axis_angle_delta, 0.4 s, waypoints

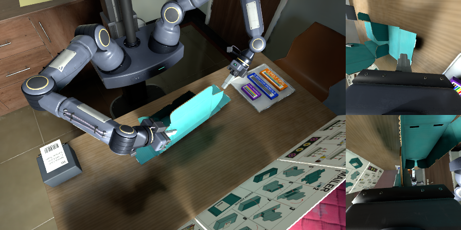R 558 -112 150, -4 80 -60, -100 -8 -5, 3. L 452 245 84, 10 -68 -73, -8 73 -68, 0. Base. Camera 865 -319 847, -44 30 -85, 53 85 2

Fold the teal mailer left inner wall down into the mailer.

right position: 0.0 -0.1 -0.5; rotation: 0.99 0.15 0.00 0.7; gripper: 0.0
left position: -0.1 2.8 -5.1; rotation: -0.63 0.42 -0.65 0.4
base: 0.0 0.0 0.0
